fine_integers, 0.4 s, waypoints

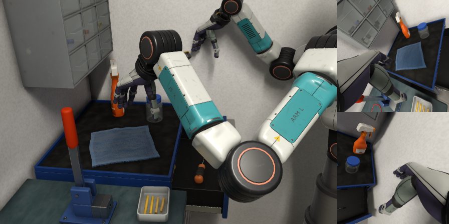R 565 9 414, 0 0 -100, 100 0 0, 93, tips 15 -10 122, 21 103 119, 4 105 123, -13 105 119, -28 101 98. L 385 470 388, 0 0 -100, -100 0 0, 93, tips 15 10 122, 21 -103 119, 4 -105 123, -13 -106 119, -28 -102 98. Camera -232 933 765, 66 -60 -45, -68 -73 -2
56501,912,41364,22208,22218,-8,9310,1481,-970,12204,2128,10337,11907,393,10506,12291,-1256,10535,11947,-2838,10148,9844,38507,47002,38817,22212,-22212,-3,9310,1497,972,12202,2127,-10341,11905,399,-10493,12290,-1257,-10561,11937,-2833,-10152,9841

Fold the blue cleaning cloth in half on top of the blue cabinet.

56542,932,41315,22208,22218,-8,9310,1481,-970,12204,2128,10337,11907,393,10506,12291,-1256,10535,11947,-2838,10148,9844,39900,45981,37764,23157,-21215,-7,8766,1497,272,12202,2127,-9741,12105,399,-9793,12290,-1257,-9861,11937,-2833,-9652,10141
